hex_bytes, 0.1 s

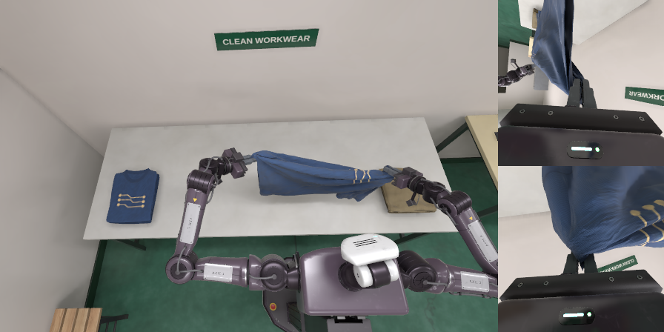R 564 1056 487, -40 55 73, -92 -24 -32, 8. L -20 927 485, 77 46 44, -49 0 87, 4. Base. Camera 1554, -4 90 44, 100 4 0

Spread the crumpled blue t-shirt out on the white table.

82D7ED823800800800F3C7C38057D2800800800FE4800800800
